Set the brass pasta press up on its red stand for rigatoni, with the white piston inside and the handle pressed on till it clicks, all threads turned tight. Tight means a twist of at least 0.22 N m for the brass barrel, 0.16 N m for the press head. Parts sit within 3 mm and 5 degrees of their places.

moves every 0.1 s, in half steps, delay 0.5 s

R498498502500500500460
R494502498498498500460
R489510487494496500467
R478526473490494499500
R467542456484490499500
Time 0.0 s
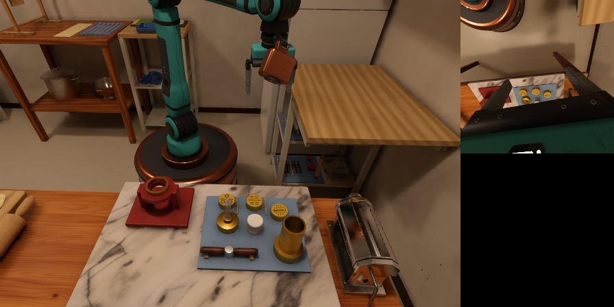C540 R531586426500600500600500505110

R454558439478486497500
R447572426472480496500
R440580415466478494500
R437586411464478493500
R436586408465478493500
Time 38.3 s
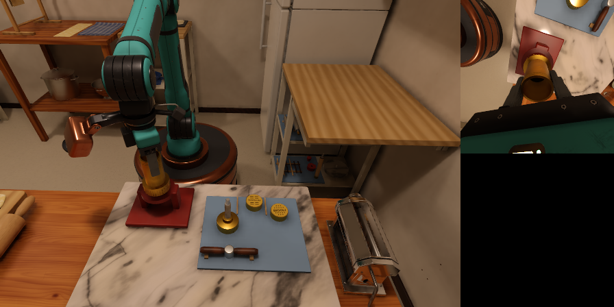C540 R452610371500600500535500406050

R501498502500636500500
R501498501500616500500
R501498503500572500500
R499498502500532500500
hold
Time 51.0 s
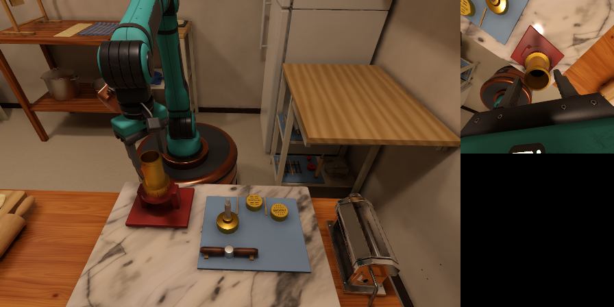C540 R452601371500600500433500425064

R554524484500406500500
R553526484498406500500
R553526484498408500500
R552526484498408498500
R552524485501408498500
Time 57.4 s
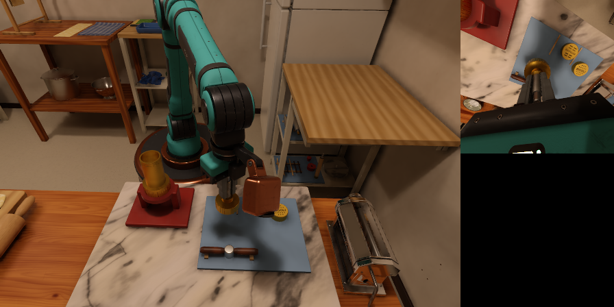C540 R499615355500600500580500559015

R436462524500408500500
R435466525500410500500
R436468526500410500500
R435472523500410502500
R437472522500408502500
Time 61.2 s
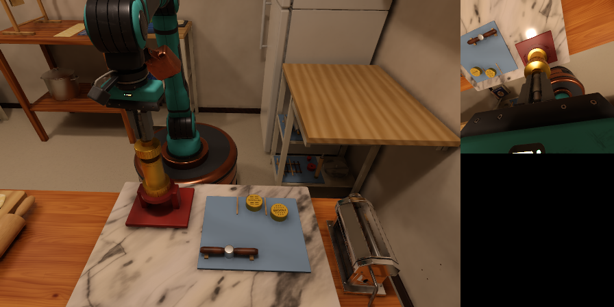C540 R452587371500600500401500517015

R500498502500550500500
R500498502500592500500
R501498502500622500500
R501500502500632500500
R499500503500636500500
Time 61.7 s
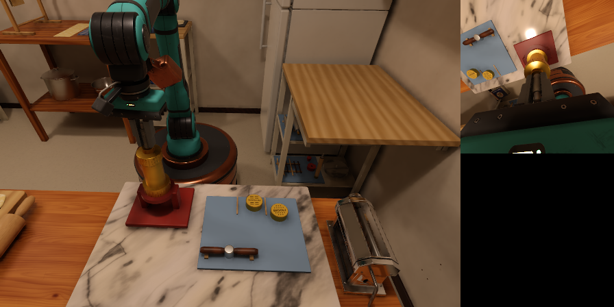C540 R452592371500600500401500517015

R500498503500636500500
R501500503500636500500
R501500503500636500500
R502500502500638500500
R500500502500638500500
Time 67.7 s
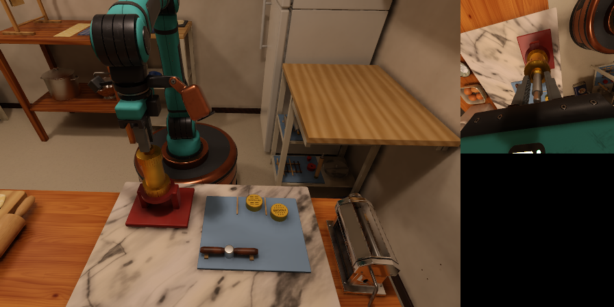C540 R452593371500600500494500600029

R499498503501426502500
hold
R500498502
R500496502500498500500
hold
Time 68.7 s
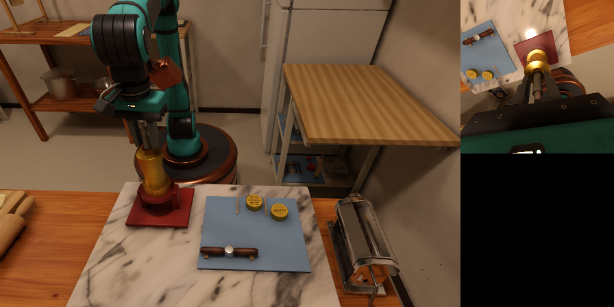C540 R452593371500600500401500516029

R500500502500622500500
R501500502500634500500
R501500502500636500500
R501500501500636500500
R501500503500636500500
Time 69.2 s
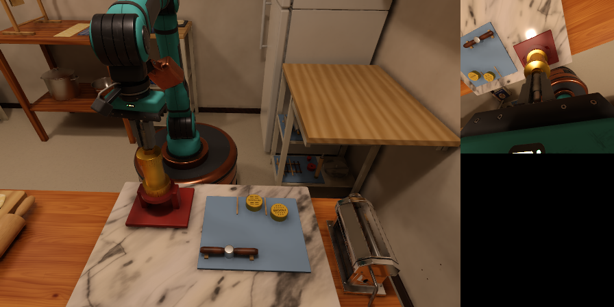C540 R452593371500600500403500525015

R499500502500638500500
R500500502500638500500
R500500502500638500500
R500500502500636500500
R501500502500636500500
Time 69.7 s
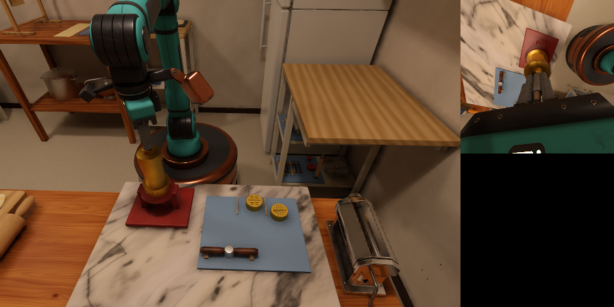C540 R452593371500600500464500593015

R501500502500636500500
R500500503500638500500
R501500503500638500500
R501500503500638500500
R500500502500636500500
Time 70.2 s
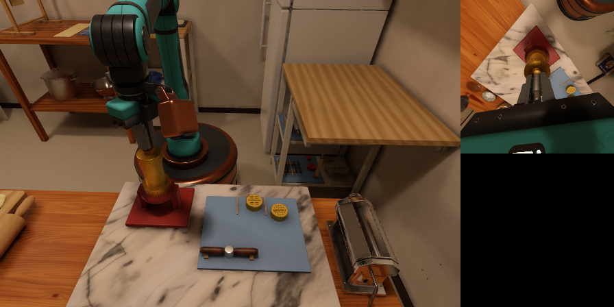C540 R452593371500600500561500580015

R500500502500636500500
R501500502500636500500
R501500502500636500500
R501500502500638500500
R502500501500638500500
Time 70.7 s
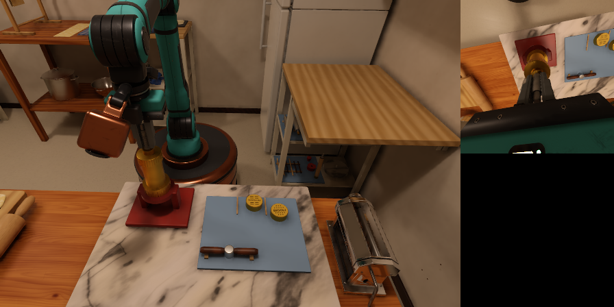C540 R452593371500600500600500490015

R501500503500638500500
R501500502500636500500
R502500502500636500500
R500500502500636500500
R501500502500636500500
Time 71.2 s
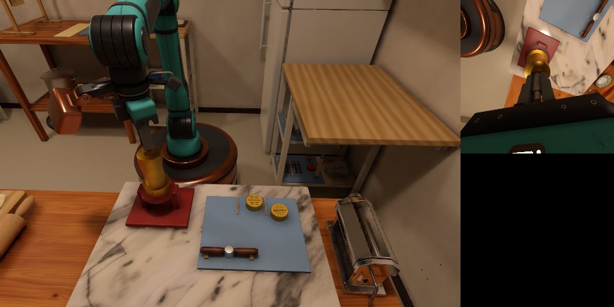C540 R452593371500600500544500410015

R501500502500636500500
R501498501500616500500
R502498501500574500500
R502498501500534500500
hold
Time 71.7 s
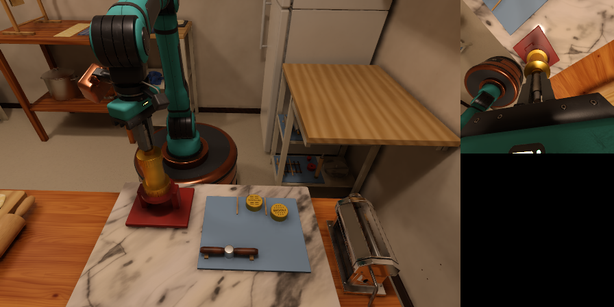C540 R452593371500600500439500421015

hold
hold
R501498502500496500514
R501498502500488500500
R499498502500450500500
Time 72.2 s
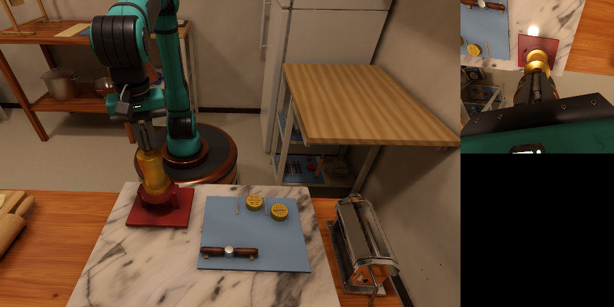C540 R452593371500600500404500472015

R499498502500408500500
R499498502500378500500
R499498502500366500500
R500496503500364500500
R500496503500362500500
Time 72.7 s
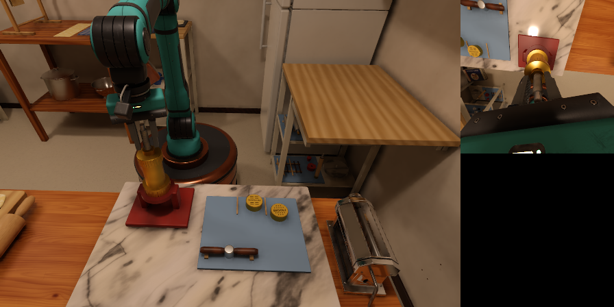C540 R452593371500600500404500471029

R501498502498362501500
R501498502498362501500
R500498502498364500500
R500496502500364500500
R499498502500364500500
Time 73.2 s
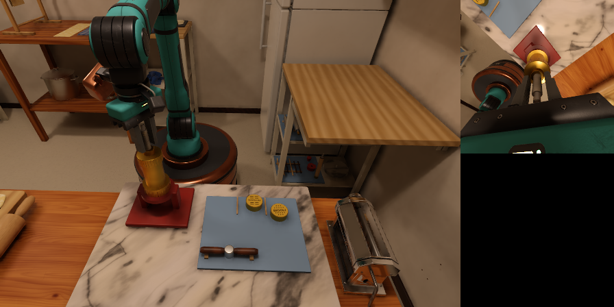C540 R452594371500600500455500411029

R499498502498362499500
R500498503499362499500
R499498503497364499500
R501498502498364501500
R500498502500364500500
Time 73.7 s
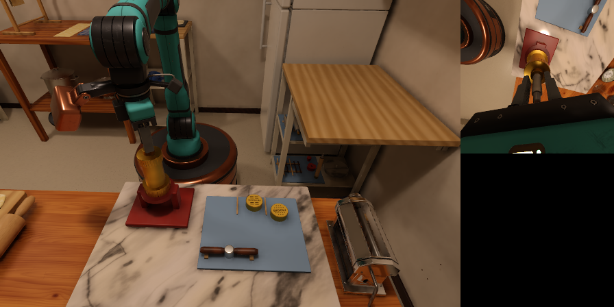C540 R452593371500600500553500415029

R500496502500362500500
R500496502500364498500
R499498502501364498500
R499498502501364498500
R499498501500362500500
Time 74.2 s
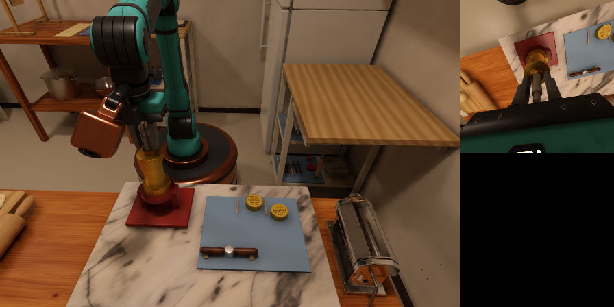C540 R452594371500600500600500500029

R499498503500362500500
R501498502500364500500
R500498502500364500500
R500498502502364498500
R499496502502362499500
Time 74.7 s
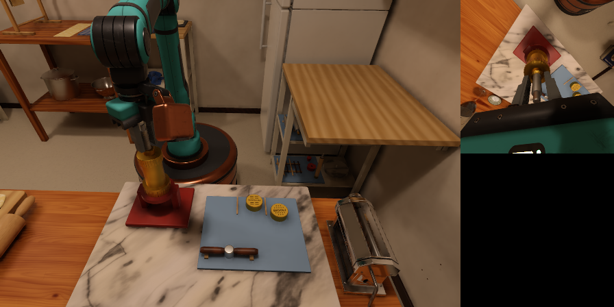C540 R452593371500600500552500585029

R499496502502362501500
R500498500500362500500
R501498502500384500500
R501498502500426500500
hold
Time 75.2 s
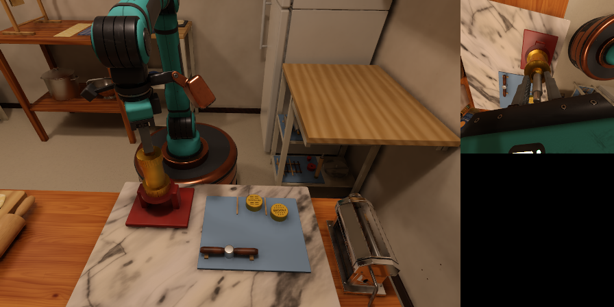C540 R452594371500600500455500589029

hold
hold
hold
R498498502500504500471
R498498502500512500500
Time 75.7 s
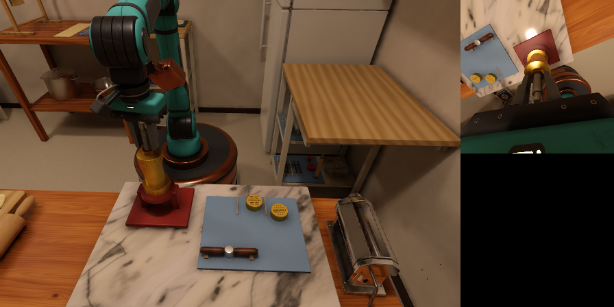C540 R452593371500600500402500520029

R500498502500550500500
R500498502500590500500
R500498502500622500500
R501498502500634500500
R501498502500638500500
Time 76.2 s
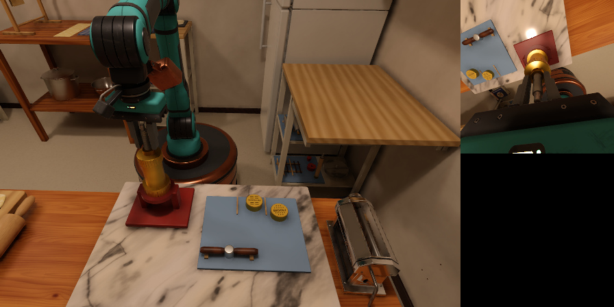C540 R452593371500600500402500517017

R500498503500638500500
R501498503500636500500
R501498503500636500500
R502498502500636500500
R500498502500638500500
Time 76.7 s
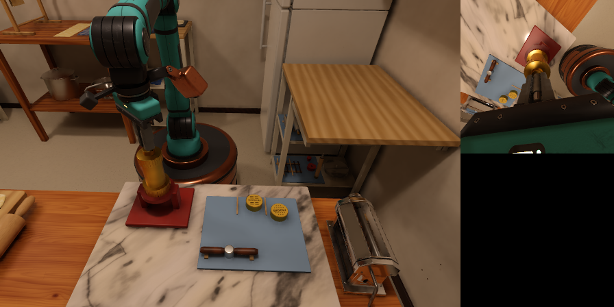C540 R452594371500600500438500578015

R500498502500638500500
R501498502500636500500
R501498502500636500500
R502498501500636500500
R502498501500638500500
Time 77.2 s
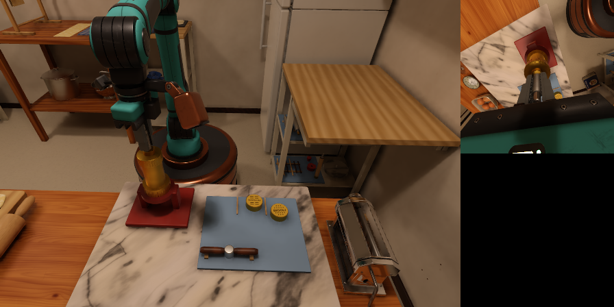C540 R452594371500600500534500594015

R501498503500638500500
R502498502500638500500
R500498502500636500500
R501498502500636500500
R501498502500636500500
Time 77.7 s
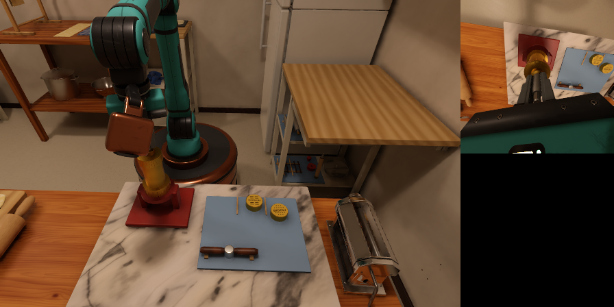C540 R452594371500600500598500521015

R501498502500638500500
R502498501500638500500
R501498503500636500500
R500498502500636500500
R500498502500636500500
